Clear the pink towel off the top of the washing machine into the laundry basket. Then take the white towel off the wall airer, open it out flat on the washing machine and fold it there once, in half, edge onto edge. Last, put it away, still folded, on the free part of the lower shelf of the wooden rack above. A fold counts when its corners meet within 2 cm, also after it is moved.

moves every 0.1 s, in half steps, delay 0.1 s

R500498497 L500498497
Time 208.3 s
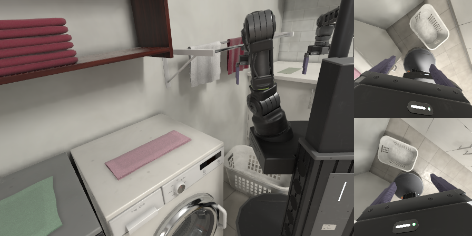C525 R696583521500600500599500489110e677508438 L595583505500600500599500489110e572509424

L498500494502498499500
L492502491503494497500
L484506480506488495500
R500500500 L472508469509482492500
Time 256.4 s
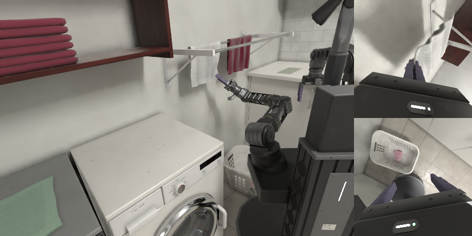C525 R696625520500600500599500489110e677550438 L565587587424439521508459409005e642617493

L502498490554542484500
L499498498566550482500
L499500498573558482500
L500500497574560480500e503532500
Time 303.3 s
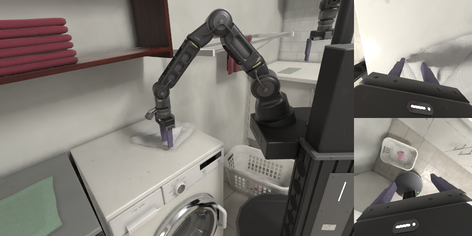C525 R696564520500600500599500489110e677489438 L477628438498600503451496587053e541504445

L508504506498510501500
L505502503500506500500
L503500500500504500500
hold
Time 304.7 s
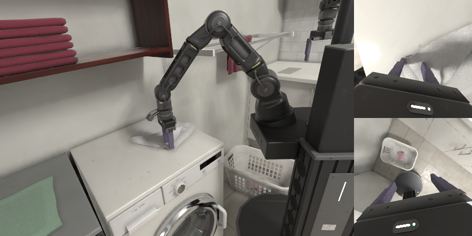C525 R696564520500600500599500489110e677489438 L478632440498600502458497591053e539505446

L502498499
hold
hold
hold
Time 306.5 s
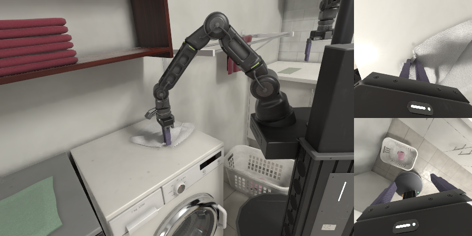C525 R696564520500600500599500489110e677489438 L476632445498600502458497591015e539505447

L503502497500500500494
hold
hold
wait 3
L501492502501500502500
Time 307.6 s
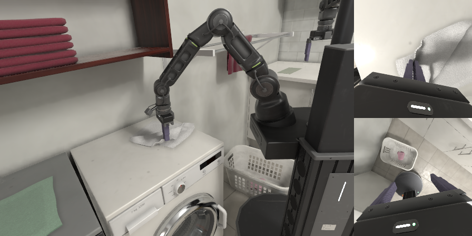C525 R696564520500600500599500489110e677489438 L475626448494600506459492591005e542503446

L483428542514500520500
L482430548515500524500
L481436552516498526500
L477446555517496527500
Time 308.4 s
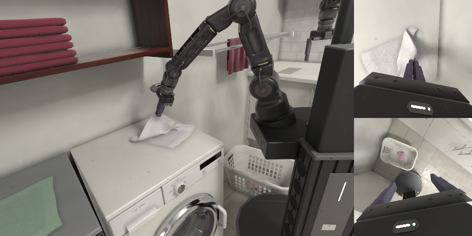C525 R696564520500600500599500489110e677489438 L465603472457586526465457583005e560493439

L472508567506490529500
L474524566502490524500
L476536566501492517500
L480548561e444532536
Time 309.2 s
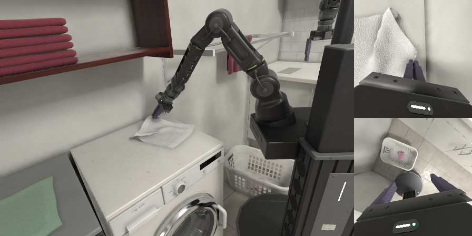C525 R696564521500600500599500489110e677489438 L454621500441575529469446578005e540505450

L491538530504506499500
L494526518503504500500
L496514508501502502500
L501504504501502502500
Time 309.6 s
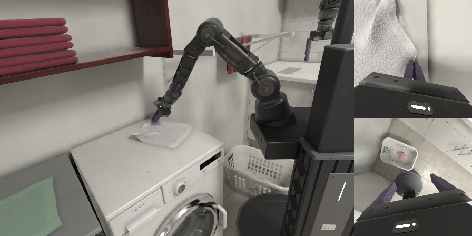C525 R696564521500600500599500489110e677489438 L452627504442575532471445578005e535510451

hold
L502498499
hold
L502498499500500500497
hold
L503498500500500500505
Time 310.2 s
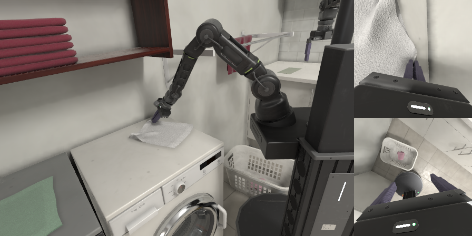C525 R696564521500600500599500489110e677489438 L452628505442575532472444578005e534511451

L504498502
L505498503501500502517
L505496506
L504494507500500500520
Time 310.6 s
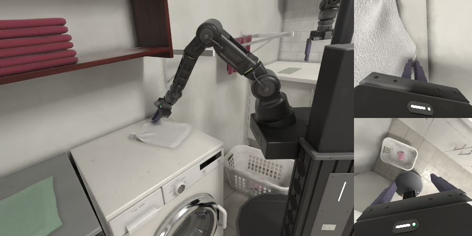C525 R696564521500600500599500489110e677489438 L453628506442574532472444578015e534511452

L502492512
L502486512500500500508
L508474506
L517464496499502498506
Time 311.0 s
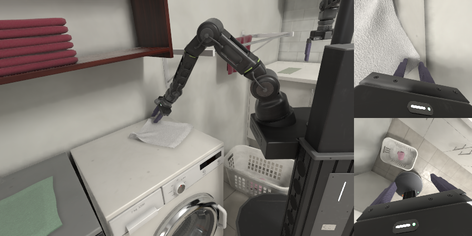C525 R696564521500600500599500489110e677489438 L453626508442575532472444578037e535510453

L531456477496504495500
L546452462495508494508
L561458445491512489500
L568470431489516486507
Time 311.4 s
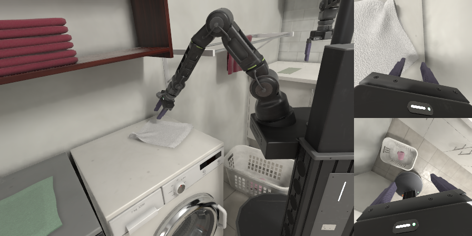C525 R696564521500600500599500489110e677489438 L461616503446578532473448581051e544502450

L565478434489516486500
L556484439489514486500
L541488456491512489500
L526494471494506492500
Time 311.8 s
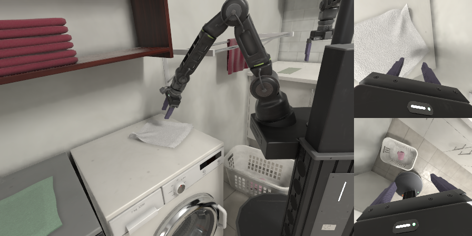C525 R696564520500600500599500489110e677489438 L475611489458585531479458588058e558494442

L511498486
L505500493499502498503
hold
L502498499
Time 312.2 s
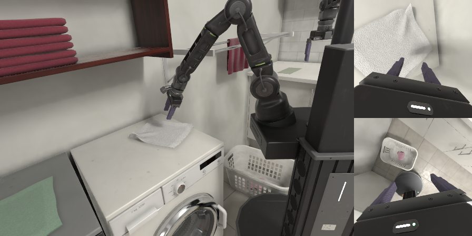C525 R696564520500600500599500489110e677489438 L476611487461587531479459589058e559493442

hold
hold
hold
hold
L504500499500504500500
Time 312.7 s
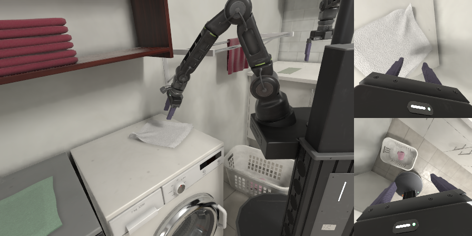C525 R696564520500600500599500489110e677489438 L476611487461587530479459589061e559493442

L508502501497508500500
L514504501493516501500
L518506500490522500497
L524508501489528499500
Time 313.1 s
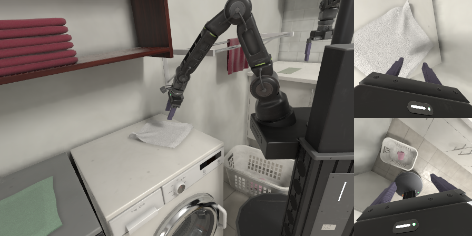C525 R696564520500600500599500489110e677489438 L478612488463588531488463592061e559493442

L528510503487532497500
L530512502486532499500
L528512500486532499500
L528510500486534499500
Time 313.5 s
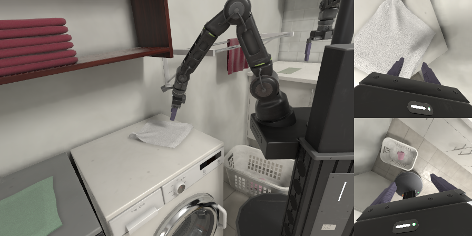C525 R696564520500600500599500489110e677489438 L484615488471591529510472596058e558493442

L527510501487534500500
L528512503487532500500
L528512500486532499500
L528510500487532497500
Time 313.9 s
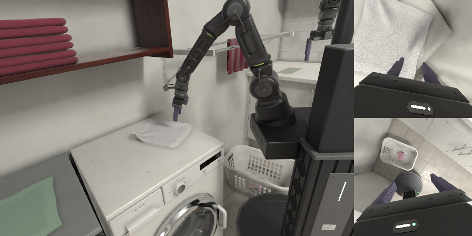C525 R696564520500600500599500489110e677489438 L490618489479594526534482592058e557494443

L527510501487532497497
L528510500486534499497
L527510498486534499500
L528510500487532500500
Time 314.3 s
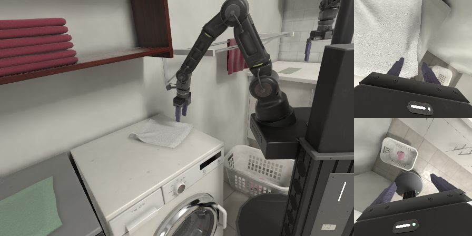C525 R696564521500600500599500489110e677489438 L496620489487597520557491582058e556494444

L527510501487532500500
L527512498486532499500
L524512498486532499500
L524516498489530499500
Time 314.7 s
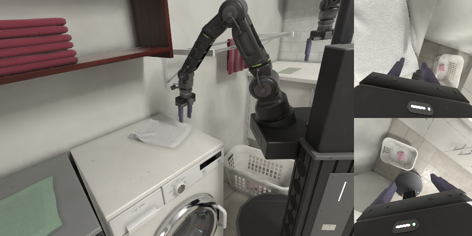C525 R696564521500600500599500489110e677489438 L502623489491599513576498565055e555495445

L523520499492528499500
L519520498496522501500
L513520497498518501500
L509516498500512500500
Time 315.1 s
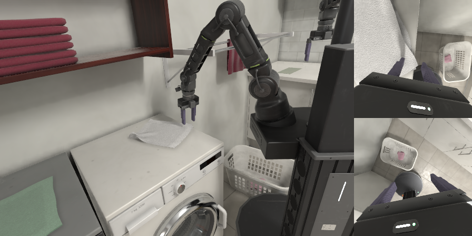C525 R696564521500600500599500489110e677489438 L506628489493599509587501549055e553496447

L506510498500506500500
L503504497500502500500
hold
hold
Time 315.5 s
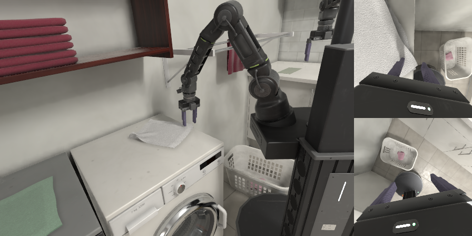C525 R696564521500600500599500489110e677489438 L507630489494599509589501545055e551497448

hold
L502502499
L502506499
L502508499
L502508499
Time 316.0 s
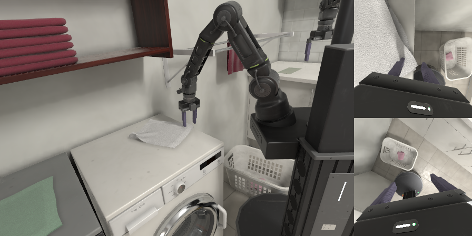C525 R696564521500600500599500489110e677489438 L507631489494599509589501545055e551497448

L502506499
L502506499
L502508499
L502498499
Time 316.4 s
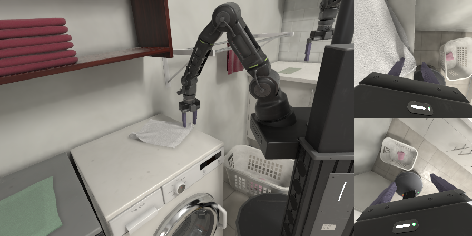C525 R696564520500600500599500489110e677489438 L507633489494599509589502545055e550498449

hold
hold
hold
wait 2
L497500497500500500486
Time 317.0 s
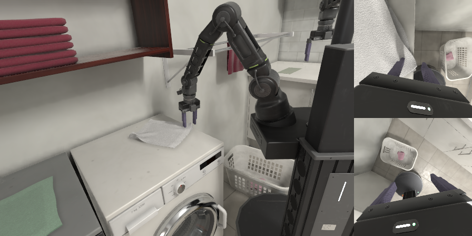C525 R696564520500600500599500489110e677489438 L507632489494599509589502545055e550498449

L493500495500500500472
L491500492
L491500492502500499460
L489500493502500499460
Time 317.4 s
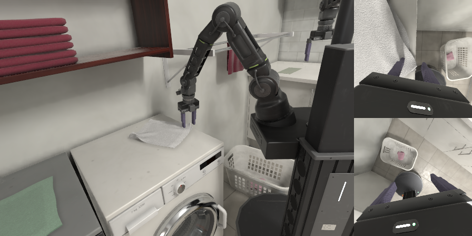C525 R696564521500600500599500489110e677489438 L505632488494599509589502545052e550498449

L489500493500500500460
L492500494500500500490
L495500494500500500490
L496500495500500500490
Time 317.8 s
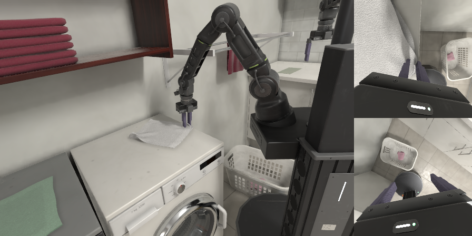C525 R696564520500600500599500489110e677489438 L503632487494599509589501545016e549499449

L499500496500500500492
L502500499500500500492
hold
L503500497502500499495
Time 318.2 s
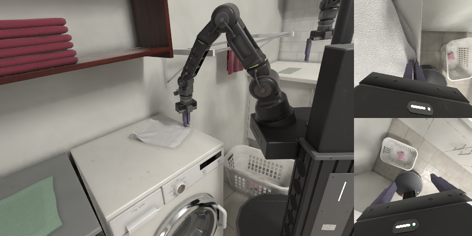C525 R696564520500600500599500489110e677489438 L502632487494599509589502545006e549499449

hold
hold
hold
L503498497
L505496496
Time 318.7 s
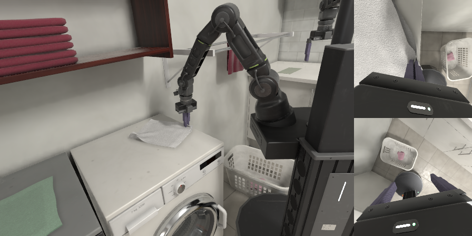C525 R696564520500600500599500489110e677489438 L502632487494599509589501545003e549499449

L507494496
L511490494
L514488489
L515490487
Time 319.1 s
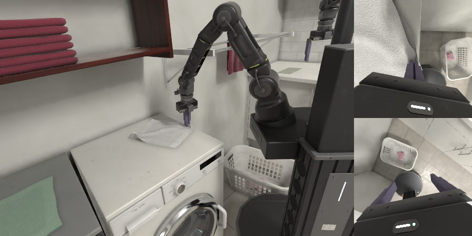C525 R696564521500600500599500489110e677489438 L504631486494599509589501545003e550498448

L517494489
L515496490
L511496491
L508498494
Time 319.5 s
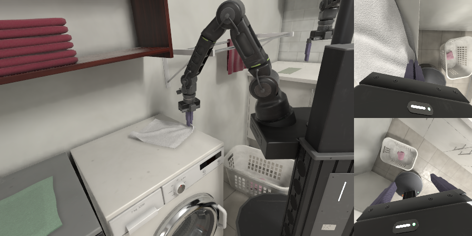C525 R696564521500600500599500489110e677489438 L507630484494599509589501545003e553496446

hold
hold
hold
L500492497
L500484497501500502500
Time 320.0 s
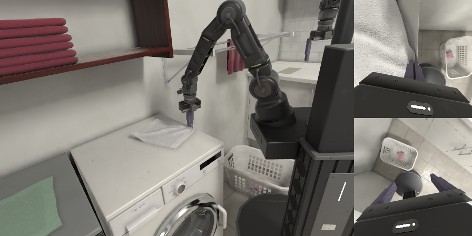C525 R696564521500600500599500489110e677489438 L507629483494599509589501545003e554496445

L501474494503500503500
L501466492503500503500
L500456490505500503500
L497450490507500505500
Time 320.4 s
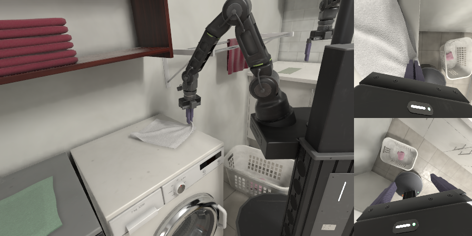C525 R696564521500600500599500489110e677489438 L507623482492599511589502545003e558494443

L495452488505500503500
L495462488504500502500
L498474491
L498484494501500502500
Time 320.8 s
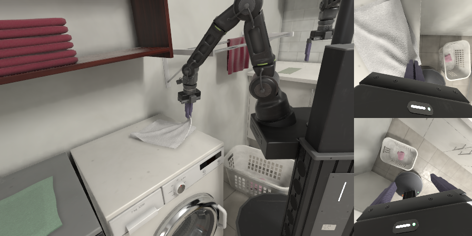C525 R696564520500600500599500489110e677489438 L506614480489598515589503546003e566491438

L500492497
L502496499
hold
hold
L503510497499502498500
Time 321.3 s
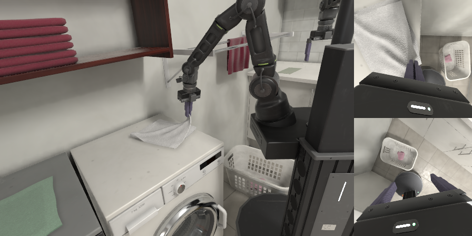C525 R696564520500600500599500489110e677489438 L505613479489598515589503546003e568490437

L503522497496504495500
L503538497492504494500
L505550496491504492500
L505554496492504494500
